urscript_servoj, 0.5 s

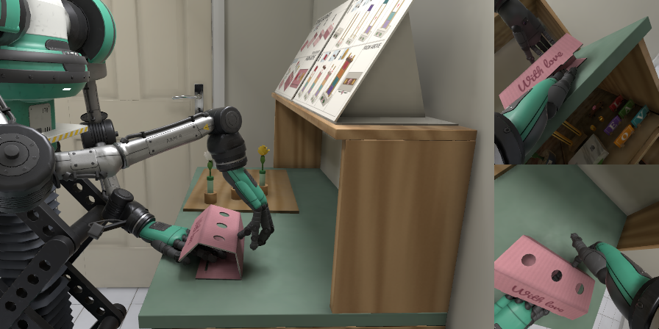R joints 34 24 -45 96 28 -90 42, 451 -93 829, -38 -1 -93, 93 2 -38, 0, tips 64 96 80, 21 65 125, 2 95 122, -12 92 121, -32 89 109. L joints 1 16 -61 91 -59 -41 80, 343 -63 705, 41 -14 -90, -85 30 -43, 31, tips 56 -104 74, 27 -145 95, 4 -154 100, -18 -146 96, -40 -123 86. Torso joints 314. Base. Camera 504 -777 1136, -4 97 -24, 100 4 1
servoj([0.5858, 0.4234, -0.7834, 1.6805, 0.4906, -1.5766, 0.7323]) # right
rq_move(255) # right
set_thumb([0.064, 0.096, 0.080]) # right
set_index([0.021, 0.065, 0.125]) # right
set_middle([0.002, 0.095, 0.122]) # right
set_ring([-0.012, 0.092, 0.121]) # right
set_little([-0.032, 0.089, 0.109]) # right
servoj([0.0098, 0.2840, -1.0665, 1.5869, -1.0289, -0.7130, 1.3951]) # left
rq_move(173) # left
set_thumb([0.056, -0.104, 0.074]) # left
set_index([0.027, -0.145, 0.095]) # left
set_middle([0.004, -0.154, 0.100]) # left
set_ring([-0.018, -0.146, 0.096]) # left
set_little([-0.040, -0.123, 0.086]) # left
set_torso([0.314])
set_base([0.000, 0.000, 0.0000])

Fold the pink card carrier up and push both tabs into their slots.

servoj([0.5201, 0.4556, -0.7939, 1.7495, 0.4701, -1.5683, 0.7636]) # right
set_index([0.021, 0.063, 0.125]) # right
set_middle([0.002, 0.095, 0.123]) # right
set_little([-0.032, 0.091, 0.108]) # right
servoj([0.0223, 0.2785, -1.0598, 1.5749, -0.9281, -0.7143, 1.3298]) # left
rq_move(216) # left
set_index([0.026, -0.144, 0.097]) # left
set_middle([0.004, -0.140, 0.115]) # left
set_ring([-0.017, -0.139, 0.103]) # left
set_little([-0.040, -0.121, 0.086]) # left
set_base([0.000, 0.000, -0.0003])
